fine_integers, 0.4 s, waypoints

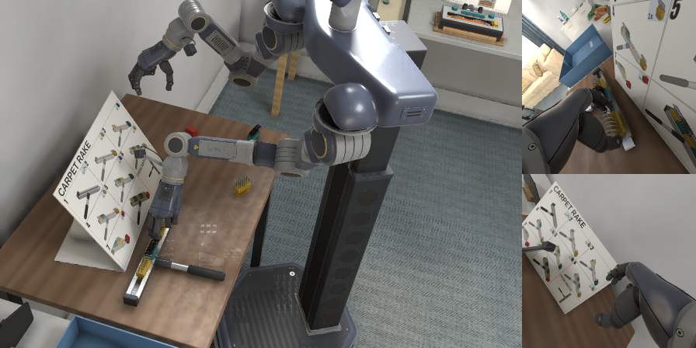R 420 -296 296, 0 0 -100, 100 4 0, 68, tips 14 6 124, 24 88 125, 6 88 125, -9 40 66, -21 39 59. L 441 0 49, 1 0 -100, -45 -89 0, 55, tips 16 -12 124, 24 -82 126, 6 -82 125, -10 -42 58, -22 -41 52. Base. Camera 525 1011 1238, -24 -68 -69, -97 24 10
42008,-29572,29645,-21741,-22667,-60,6754,1446,572,12412,2383,8811,12513,621,8840,12542,-944,4050,6597,-2109,3879,5943,44116,-23,4853,-30565,7207,-91,5529,1567,-1190,12449,2410,-8240,12601,623,-8199,12547,-993,-4221,5759,-2190,-4120,5203,0,0,0

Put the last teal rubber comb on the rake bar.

41974,-29602,29650,-21745,-22669,-56,6778,1450,552,12410,2375,8809,12496,617,8861,12544,-949,4055,6541,-2085,3872,6009,43865,3129,12853,-30159,8737,-94,5849,1465,-1006,12448,2409,-8404,12599,621,-8361,12547,-998,-4066,6339,-2139,-3977,5697,35,-11,6
